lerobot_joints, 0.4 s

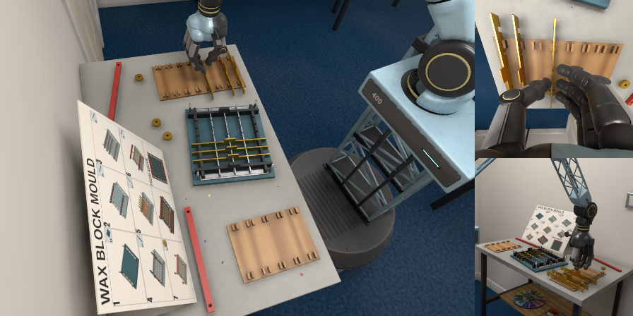R joints 74 43 33 109 -34 36 -11, 488 -473 874, 5 0 -100, 98 -17 5, 7, tips 0 -16 176, 30 14 178, 0 14 178, -30 14 178. Torso joints 506. Camera 836 243 1610, -32 -40 -86, -88 46 11
{"j1.pos": 73.8, "j2.pos": 42.7, "j3.pos": 32.7, "j4.pos": 109.0, "j5.pos": -34.3, "j6.pos": 36.2, "j7.pos": -10.7, "grip.pos": 5, "thumb_x.pos": 0.0, "thumb_y.pos": -16.2, "thumb_z.pos": 175.6, "index_x.pos": 30.3, "index_y.pos": 13.6, "index_z.pos": 178.1, "middle_x.pos": 0.0, "middle_y.pos": 14.1, "middle_z.pos": 177.9, "ring_x.pos": -30.3, "ring_y.pos": 14.4, "ring_z.pos": 178.1, "t1.pos": 505.8}

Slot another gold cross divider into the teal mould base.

{"j1.pos": 73.6, "j2.pos": 42.8, "j3.pos": 32.4, "j4.pos": 109.0, "j5.pos": -34.6, "j6.pos": 35.9, "j7.pos": -10.5, "grip.pos": 5, "thumb_x.pos": 0.0, "thumb_y.pos": -15.6, "thumb_z.pos": 175.7, "index_x.pos": 30.3, "index_y.pos": 13.1, "index_z.pos": 178.1, "middle_x.pos": 0.0, "middle_y.pos": 14.2, "middle_z.pos": 177.9, "ring_x.pos": -30.3, "ring_y.pos": 13.8, "ring_z.pos": 178.2, "t1.pos": 505.9}
